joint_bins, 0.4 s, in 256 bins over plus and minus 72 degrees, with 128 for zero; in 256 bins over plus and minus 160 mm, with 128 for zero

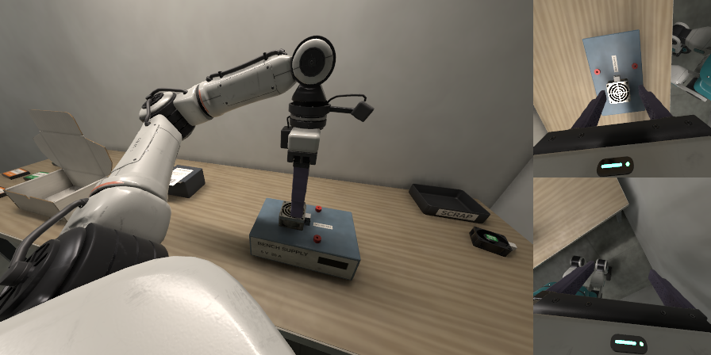R joints -15 142 38 82 -41 105 -155, 396 -314 305, 0 0 -100, 0 -100 0, 128. L joints 125 63 -96 113 115 -106 1, 370 293 156, 0 -1 -100, -78 -63 0, 76. Torso joints 207. Base. Head 54 30. Camera 122 74 401, 50 70 -50, 81 -58 0

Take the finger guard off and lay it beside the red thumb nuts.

128 128 128 128 128 128 128 255 122 135 126 133 121 132 124 151 128 128 128 128 128 128
